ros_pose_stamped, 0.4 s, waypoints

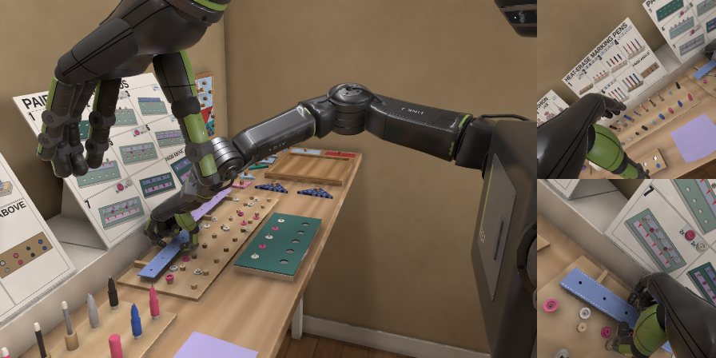R 638 -65 15, 0 0 -100, 100 7 0, 17, tips 17 24 106, 17 68 108, 6 44 69, -10 40 61, -21 40 55. L 424 286 327, 0 0 -100, -100 0 0, 96, tips 15 12 123, 21 -106 124, 4 -106 125, -13 -107 122, -28 -104 102. Base. Camera 214 566 435, 31 -89 -34, -94 -33 0
right_pose: {position: {x: 0.6381, y: -0.0654, z: 0.0147}, orientation: {x: 0.682, y: 0.731, z: 0.000, w: 0.002}}
right_gripper: {position: 0.0166}
right_thumb: {thumb_x: 0.0170, thumb_y: 0.0245, thumb_z: 0.1064}
right_index: {index_x: 0.0174, index_y: 0.0685, index_z: 0.1077}
right_middle: {middle_x: 0.0060, middle_y: 0.0436, middle_z: 0.0692}
right_ring: {ring_x: -0.0096, ring_y: 0.0403, ring_z: 0.0611}
right_little: {little_x: -0.0208, little_y: 0.0400, little_z: 0.0550}
left_pose: {position: {x: 0.4235, y: 0.2857, z: 0.3266}, orientation: {x: 0.707, y: -0.707, z: 0.000, w: 0.001}}
left_gripper: {position: 0.0960}
left_thumb: {thumb_x: 0.0150, thumb_y: 0.0120, thumb_z: 0.1231}
left_index: {index_x: 0.0211, index_y: -0.1057, index_z: 0.1242}
left_middle: {middle_x: 0.0040, middle_y: -0.1062, middle_z: 0.1253}
left_ring: {ring_x: -0.0125, ring_y: -0.1069, ring_z: 0.1215}
left_little: {little_x: -0.0281, little_y: -0.1044, little_z: 0.1022}
base: {forward: 0.0000, left: 0.0000, turn_left: 0.000}

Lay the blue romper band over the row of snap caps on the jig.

right_pose: {position: {x: 0.6383, y: -0.0649, z: 0.0166}, orientation: {x: 0.682, y: 0.731, z: -0.001, w: 0.002}}
right_gripper: {position: 0.0020}
right_thumb: {thumb_x: 0.0169, thumb_y: 0.0280, thumb_z: 0.1054}
right_index: {index_x: 0.0181, index_y: 0.0645, index_z: 0.1066}
right_middle: {middle_x: 0.0060, middle_y: 0.0436, middle_z: 0.0672}
right_ring: {ring_x: -0.0096, ring_y: 0.0413, ring_z: 0.0595}
right_little: {little_x: -0.0206, little_y: 0.0405, little_z: 0.0545}
base: {forward: 0.0000, left: -0.0001, turn_left: 0.000}
